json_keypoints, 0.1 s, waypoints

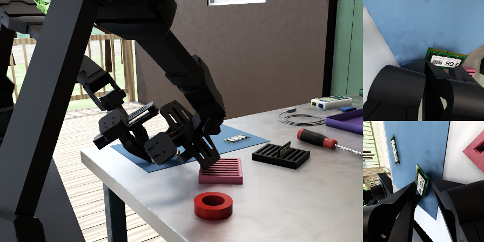R 410 -42 24, -5 75 -66, 37 -60 -71, 22. L 360 -14 11, 46 -19 -87, 80 -33 50, 0. Camera 101 -770 313, 40 88 -26, 91 -42 -2
{"right": {"points": [416.6, -131.6, 104.0, 402.7, -29.4, 39.2, 418.0, -54.5, 9.7]}, "left": {"points": [305.0, 9.0, 115.1, 368.2, -17.6, 16.2, 352.2, -11.0, 6.2]}}

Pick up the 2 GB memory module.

{"right": {"points": [417.2, -132.2, 103.7, 404.6, -32.8, 35.8, 416.0, -51.8, 13.3]}, "left": {"points": [305.7, 9.9, 116.3, 367.9, -17.0, 16.8, 351.9, -10.3, 6.9]}}
